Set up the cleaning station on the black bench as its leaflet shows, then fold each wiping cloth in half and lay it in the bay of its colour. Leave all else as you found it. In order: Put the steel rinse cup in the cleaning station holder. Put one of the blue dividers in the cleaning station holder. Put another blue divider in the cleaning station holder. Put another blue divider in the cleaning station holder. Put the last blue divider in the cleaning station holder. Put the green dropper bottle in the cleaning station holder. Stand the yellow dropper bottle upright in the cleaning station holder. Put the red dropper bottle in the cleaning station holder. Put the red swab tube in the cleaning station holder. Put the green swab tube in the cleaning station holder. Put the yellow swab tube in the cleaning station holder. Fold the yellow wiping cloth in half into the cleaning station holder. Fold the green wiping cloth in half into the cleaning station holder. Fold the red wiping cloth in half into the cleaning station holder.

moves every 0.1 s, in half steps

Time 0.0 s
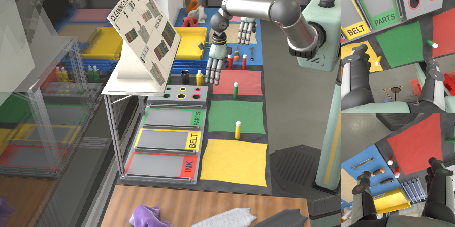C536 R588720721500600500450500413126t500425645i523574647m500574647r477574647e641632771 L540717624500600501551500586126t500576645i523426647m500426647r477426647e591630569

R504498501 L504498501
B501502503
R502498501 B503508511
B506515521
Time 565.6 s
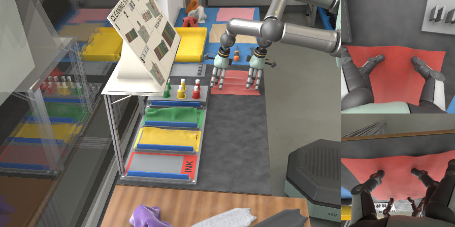C536 R589772697476597504487501401060t500459645i523602629m500537646r477602629e637673753 L544770703475597504513500599059t500539645i523397629m500462646r477398630e600679641

R502510494t500506499i500498502m500493499r500498502 L500512492t500495499i500502502m500508499r500501501
R502512494t500510499i500494505m500488499r500495504 L500512492t500491498i500506505m500513498r500504504
R502512492m500488499r500494505 L501512490t500490499i500506505m500513499r500508506
R502512492501500498500t500511499i500494505r500494505 L501510490t500490499i500506505m500512499r500507506
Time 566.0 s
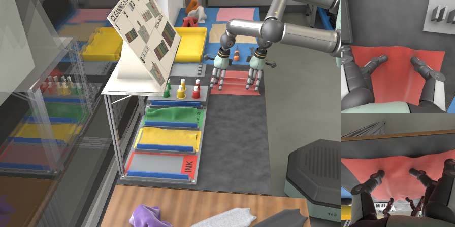C536 R589772695476597504487501401055t500460645i523597633m500532646r477597633e637673752 L544770702476597504513499599050t500538644i523402633m500470645r477404635e599679640

R502512494t500511499i500494505m500489499r500494505 L501510490t500489499i500506505m500509499r500506505
R502512494t500511499i500493505m500489499r500493505 L501510490500500500500t500488499i500506505m500508499r500507505
R502510494500500500500t500511499i500493505r500493504 L502510488t500488499i500507505m500507499r500505504
R502510494i500493504m500490499r500493504 L500510485t500488499i500504503
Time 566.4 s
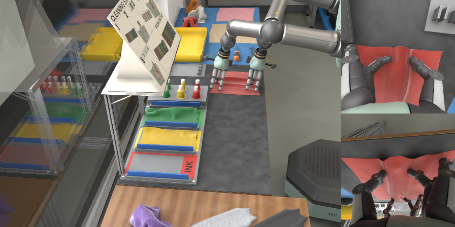C536 R588772694476597505487502401045t500465645i523590639m500527645r477589639e636674750 L544770701476597506513497599036t500533644i523410639m500479644r477410639e599679637

R502510494t500511498i500493504m500490498r500493504 L500510487t500488498m500505499
R502510492501500498500m500492498r500493504 L500510487i500501501
R501510490t500512499i500493504m500494499r500493504 L500510485498500499500t500493500m500501501
R501510490t500511499m500496500r500494503 Lt500495500i500499499m500498501r500499499
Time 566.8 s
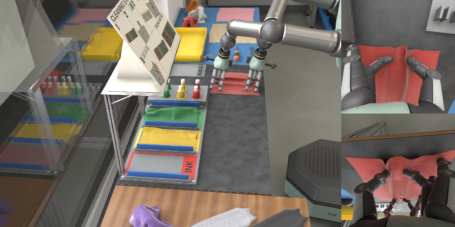C536 R588772694477597505487502401027t500473643i523587641m500517644r477581644e636674749 L544770700476597505513498599028t500528644i523411640m500482644r477412640e599679637

R502510492502500501500t500506500i500493504m500498501 L500510487i500496497m500497502r500497498
R502510494i500495503m500500501r500499500 Lt500496500m500497501r500496497
Ri500498501m500502501r500504498 Lt500497500m500497501r500496497
Rt500502501i500501499m500502501r500508496 Li500497498r500495496
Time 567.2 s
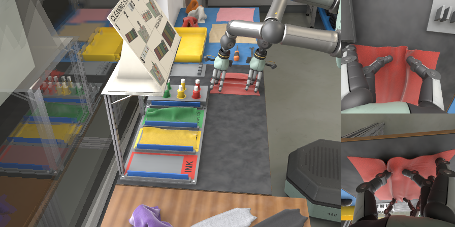C536 R588772693476597504487501401025t500475644i523585642m500517645r477581644e636674749 L544770700476597506514497599031t500529645i523407637m500480645r477408638e599679636

R501510496i500503498m500503501r500509495 L499510489t500497500i500497498m500497501r500496497
R501500496502500501500t500497501i500507496m500507501r500509494 L500502492494500500500t500501500i500496497m500492501r500496497
R501490496t500488501i500511493m500516502r500512492 L500492494492500500500t500508501i500496496m500484502r500494495
R502480501498500501500t500483500i500513491m500521501r500514490 L501484496492500500500t500513500i500493494m500481501r500493494
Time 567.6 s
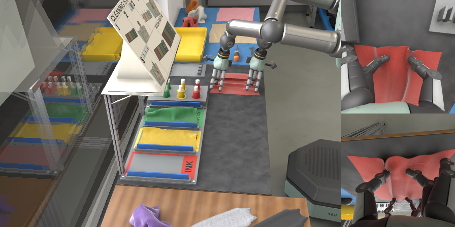C536 R588771693476597505487502401041t500469645i523594636m500528647r477594636e636673749 L543769698476597503513500599046t500533645i523404635m500470647r477402633e599679637

R503474503496500501500t500484500i500511491m500517500r500511492 L504478501494500500500t500512500i500493494m500485500
R503482503498500501500t500490500 L505482504
Ri500502498 Li500497497
Rm500502500
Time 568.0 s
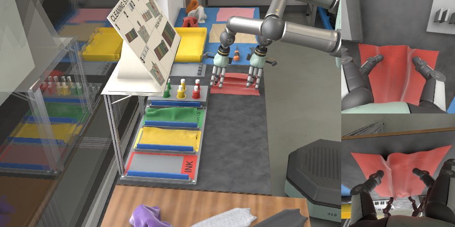C536 R588768693476597503487500401066t500457645i523600632m500541646r477602630e637672751 L543767699476597501514502599066t500543645i523398629m500458646r477398629e600677639

hold
Ri500504496
hold
R503498503498500499500 L505498506498500501500
R502498507496500501500 L505496512
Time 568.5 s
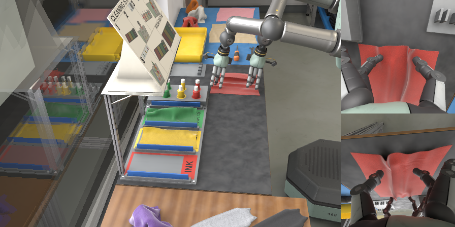C536 R588768693476597503487500401067t500457645i523600632m500542646r477602630e637672751 L543767699476597500514503599067t500543645i523397629m500458646r477398629e600677640

R498496512493500502500 L504494520495500503500
R497494516491500501500 L506492527493500502500
R499494518489500501500 L509492532491500501500
R499494518489500503500 L507494531491500501500
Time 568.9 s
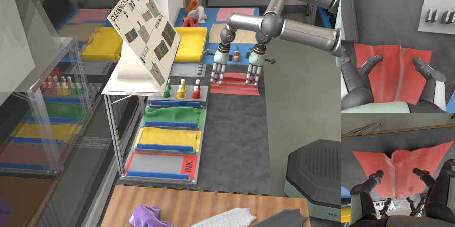C536 R588768696475597497487493401067t500457645i523600632m500542646r477602630e638672758 L544766705475597496514508599067t500543645i523397629m500458646r477398629e602677649

R499498516491500501500 L506500527491500501500
R500508513494500500500 L506506523493500502500
R500514508496500501500 L505510516
R500514506 L504512507
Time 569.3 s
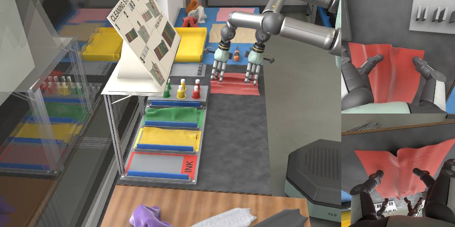C536 R587769699474596492487488402067t500457645i523600632m500542646r477602630e639675764 L545767710474596491513513598067t500543645i523397629m500458646r477398629e605679658

R501508502 L503508503
R502502501 L502502499
hold
hold
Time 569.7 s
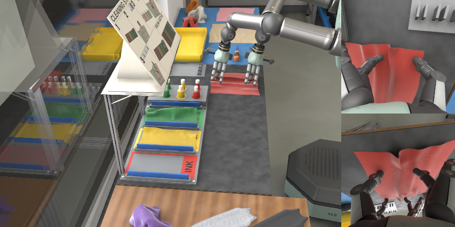C536 R587770699474596491487488402067t500457645i523600632m500542646r477602630e639675765 L545768710474596491513512598067t500543645i523397629m500458646r477398629e605680658

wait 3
R502498499 L503498497
hold
R501498498
hold
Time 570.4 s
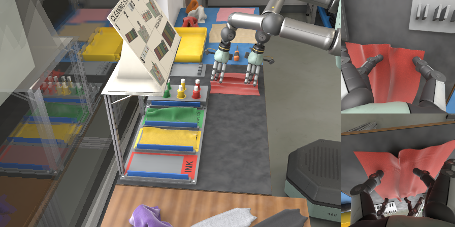C536 R587770699474596492487488402067t500457645i523600632m500542646r477602630e639675765 L545768710474596491513512598067t500543645i523397629m500458646r477398629e605680658

hold
L502500499
R502500499
R502502499 L502502499
R502504501 L502502499
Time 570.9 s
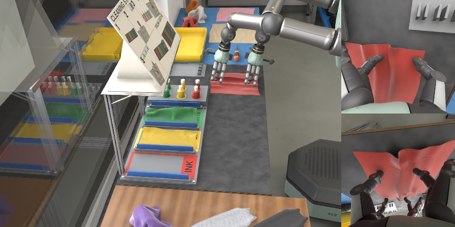C536 R587771699474596492487488402067t500457645i523600632m500542646r477602630e639676765 L545769710474596491513512598067t500543645i523397629m500458646r477398629e605680658

R502504501 L502502499
hold
Rt500499500
Lt500501500
hold
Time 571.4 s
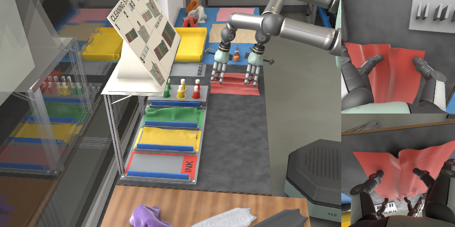C536 R587771699474596492487488402067t500457645i523600632m500542646r477602630e639676764 L545769710474596492513512598067t500543645i523397629m500458646r477398629e604680658

Rt500498500 L502502501
R505502506 L503502505
R505502512 L503502509
R505504516 L505502512t500502500
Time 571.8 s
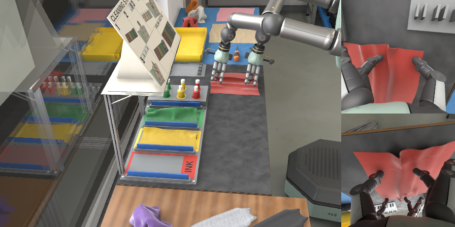C536 R587771700474596492487488402066t500458645i523600632m500542646r477602630e639676765 L545769711474596492513512598066t500542645i523397629m500458646r477398629e605680659

R505504516 L506502514
R505504516t500496501 L506502514t500503500
R505504516t500495501 L506502514t500504500
R505504518t500494501 L506502514
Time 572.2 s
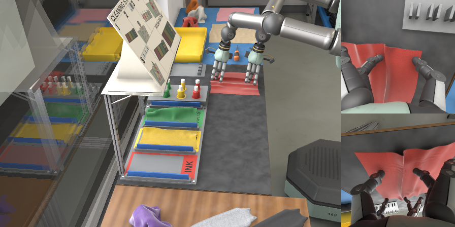C536 R588771703474596492487488402064t500460645i523600632m500542646r477602630e640676768 L546769714474596492513512598066t500542645i523397629m500458646r477398629e606681662

R504504520t500493501 L506504514t500505500
R507504519 L506502514
R507504519t500492500 L506502514t500506500
R505504518 L507502512
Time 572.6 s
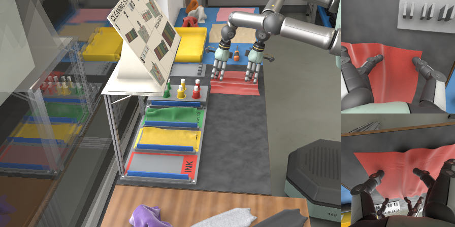C536 R589771706474596492487488402066t500458645i523600632m500542646r477602630e642676771 L546769717474596492513512598066t500542644i523397629m500458646r477398629e607682665

R505504518t500492500 L506502514t500506500
R505504516 L506502514t500506501
R507504519t500493500 L506502514
R507504519 L507504512
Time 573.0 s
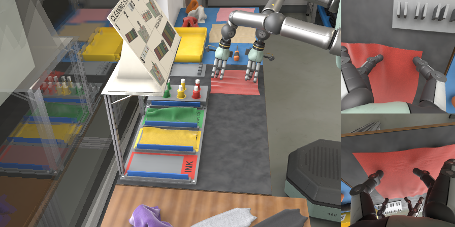C536 R589771709474596492487488402068t500456645i523600632m500542646r477602630e643676774 L547769719474596492513512598068t500544645i523397629m500458646r477398629e609683668

R505504516 L507504512
R503504511
hold
L504504501
Lt500506500
Rt500498500i500503497m500498500 Lt500502500m500502500
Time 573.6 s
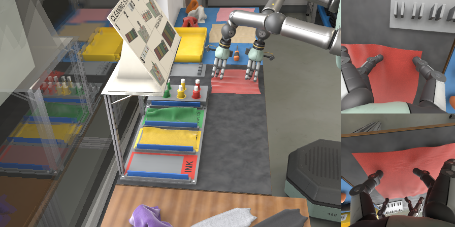C536 R590771710474596492487488402068t500456645i523600632m500542646r477602630e643676775 L547769720474596492513512598067t500543645i523397629m500458646r477398629e610684670

R502502499t500504500m500495500 L504502495500500500500t500496500m500505500
R502498492502502499500t500504500 L504498489t500496500
R503496484504502499500t500505500i500503497m500496500 L503496478502500499500t500495500m500504500
R503492476504500499500t500501500m500499500 L501492469504500499500t500499500m500501500
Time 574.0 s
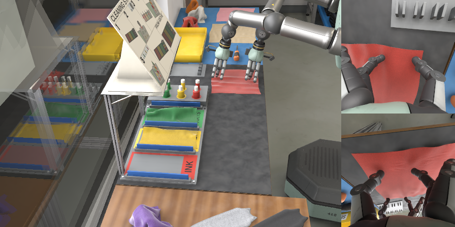C536 R590771709475597494486490402060t500459645i523599632m500537646r477602630e642675772 L547769719475596493513511599060t500541645i523397629m500463646r477398629e608682666

R504494474504500499500t500503500i500502498m500494500r500499501 L500492465506500500500t500496500i500502502m500507500r500501501
R502498471504500499500t500501500i500504497m500499500r500501499 L500496465504500499500t500493499i500506505m500512498r500506505
R502500473506500500500t500502500m500498500 L498500466504500499500t500499500i500500501m500500501r500499500
R501500475506500500500t500502500m500502500r500501499 L497500468504500499500t500499500m500496500
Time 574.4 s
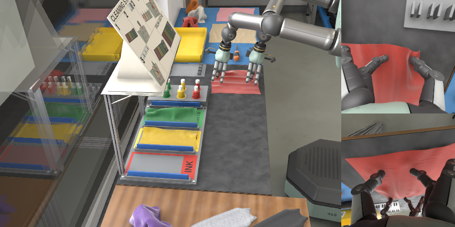C536 R590770703475597497486494401056t500461645i523601631m500535647r477602629e640674765 L546768711475597497513507599049t500537645i523401632m500470646r477401632e603679654

R501500475504500499500 L498500466504500499500t500501501i500497497m500494501
R502500473504500499500m500501500 L500500466507500498500t500501500
R501500475504500499500 L500500466
R501502475504500499500 L499500468504500499500
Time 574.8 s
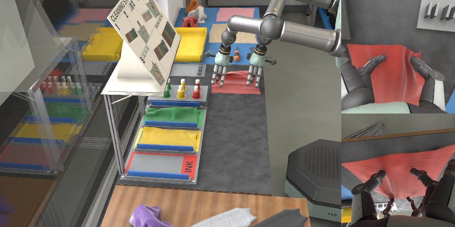C536 R589770698476597501486498401056t500462645i523603629m500536646r477603629e638674758 L545768704476597500514503599056t500538645i523398629m500465647r477398629e600678644

R501504475504500499500 L499504470
R500506479504500501500 L499506470504500499500
R503506484504500501500 L501506477
R501504490 L502506486t500499500
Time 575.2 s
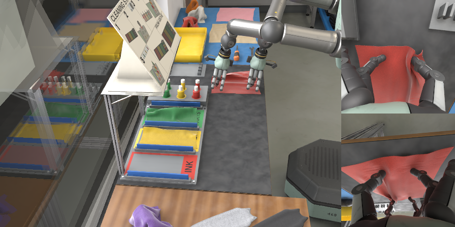C536 R589772693476597504486501401056t500462645i523603629m500536646r477603629e636675751 L545770698476597503514500599056t500538645i523398629m500464647r477398629e599678636

R501500496
Lm500499500
hold
Rm500501500 Lt500498500
R502500501
R502504501 L502504499
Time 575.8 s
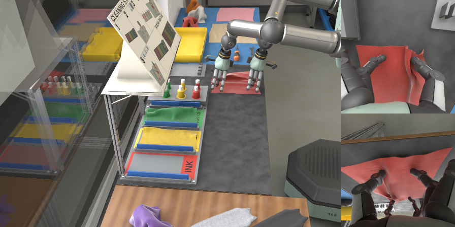C536 R589772693476597504486501401056t500462645i523603629m500535646r477603629e636676750 L545770698476597504514500599056t500539645i523398629m500465647r477398629e599679635

R502506501 Lm500498500
R502508501m500501501 L501506496
L501508498t500497500
hold
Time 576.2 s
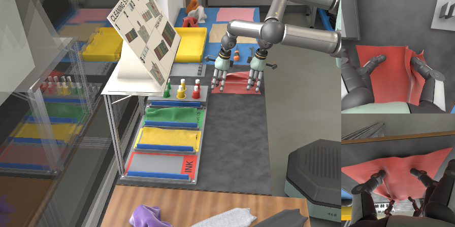C536 R589772693476597504486501401056t500462645i523603629m500535646r477603629e636676750 L545770698476597504514499599056t500538645i523398629m500464646r477398629e599679635

Rm500502501
L501508496
hold
Rt500501501
hold
Lt500497500
Rm500502501 L502506499492500500500
L502504499485500502500m500498501
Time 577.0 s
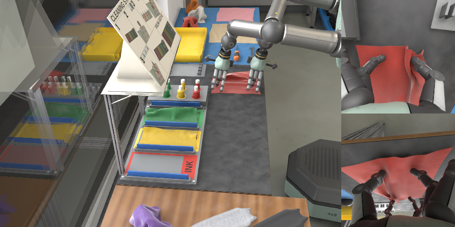C536 R589772693476597504486501401055t500462645i523603629m500535646r477603629e636676750 L545770698476597503514501599057t500538645i523398629m500464646r477398629e599679637

L502502499482500503500m500500501
L502502499482500503500m500501500
L501504498487500500500t500496501
L501506496492500500500
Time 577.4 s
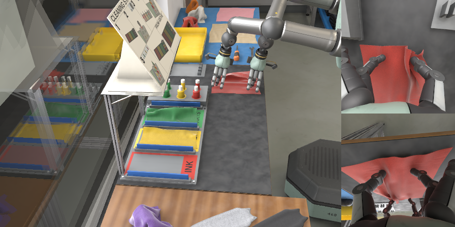C536 R589772693476597504486501401055t500463645i523603629m500536647r477603629e636676750 L545769699474596494514510599056t500538645i523398629m500464647r477398629e601678644

hold
Rm500503501
Lt500496500
L502508501
Rt500500499 L501506509
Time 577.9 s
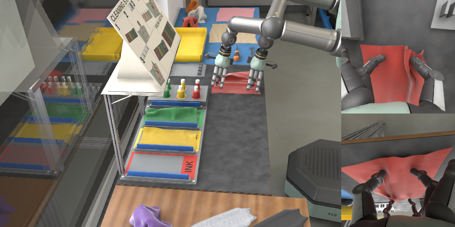C536 R589772693476597504486501401055t500463645i523603629m500536647r477603629e636676750 L545769699474596493514511598055t500537645i523398629m500464647r477398629e601678645

L502504513
L502504515
L503504518t500502500
L502502520t500505500
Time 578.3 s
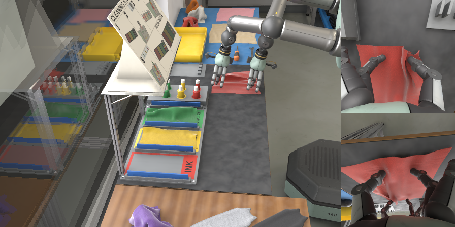C536 R589772693476597504486500401056t500462644i523603629m500535646r477603629e636676751 L545769702475596492514512598049t500531645i523398629m500464647r477398629e602679649

L502502520t500507500
Rm500504501 L502502520t500508501
Rt500500501 L505502516t500509501
Lt500509501e501514511
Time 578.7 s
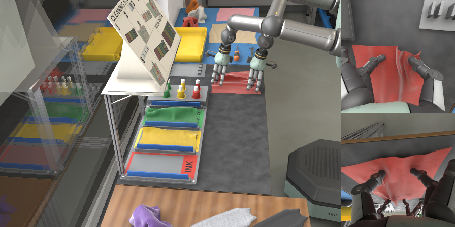C536 R589772693476597504486500401056t500462644i523603629m500535646r477603629e636676751 L545769705474596492513512598051t500533644i523398629m500464647r477398629e603679652

Rt500501501 L504502507t500509501e498522506
Rm500504501 L503504505t500508501
L502504507t500508501e500524508
Rm500505501 L503504511
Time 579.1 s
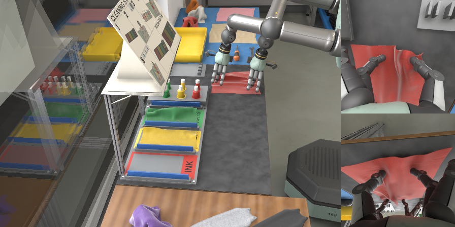C536 R589772693476597504486501401055t500462645i523603629m500535647r477603629e636676751 L545769706474596492514512598055t500537645i523398629m500464647r477398629e602683652

L503504509t500507500e501526511
L503504509
hold
hold
